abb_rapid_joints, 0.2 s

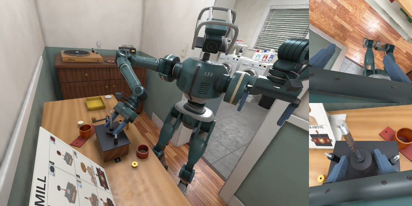R joints 102 38 -115 108 -137 68 96, 581 -179 105, 73 -13 -67, -17 -99 1, 61. L joints -11 127 34 108 131 -95 35, 357 312 316, 0 0 -100, 0 -100 0, 110. Torso joints 373. Base. Camera 912 220 529, -76 -45 -47, -56 82 13
T_ROB_R: MoveAbsJ [102.2,37.8,-115.1,108.0,-137.3,68.0,96.1], vmax, fine, tool0;
T_ROB_R: g_MoveTo 60.8;
T_ROB_L: MoveAbsJ [-11.1,127.0,34.1,108.2,130.6,-94.7,34.9], vmax, fine, tool0;
T_ROB_L: g_MoveTo 110.0;
Set_torso [372.7];
Set_base [0.0,0.0,0.0];

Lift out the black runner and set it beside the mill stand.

T_ROB_R: MoveAbsJ [102.2,37.7,-115.1,108.0,-137.4,68.1,96.2], vmax, fine, tool0;
T_ROB_R: g_MoveTo 20.8;
Set_base [-0.1,-0.1,0.0];
